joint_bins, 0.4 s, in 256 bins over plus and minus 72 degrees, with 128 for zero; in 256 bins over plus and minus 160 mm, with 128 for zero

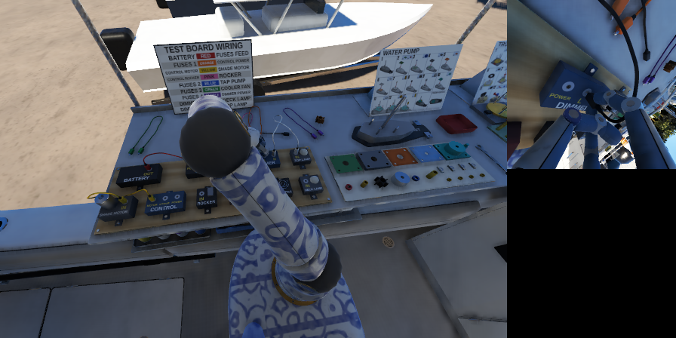R joints -58 35 -46 106 -9 53 104, 493 37 73, 8 -53 -84, 12 -84 54, 21, tips 0 28 101, 12 5 145, -12 7 144. Torso joints 535. Base. Head -8 55. Camera 12 141 649, 57 -8 -82, -14 -99 0

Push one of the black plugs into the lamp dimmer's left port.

129 128 128 129 128 127 128 10 128 128 128 128 128 128 128 128 128 128 128 128 128 128 128
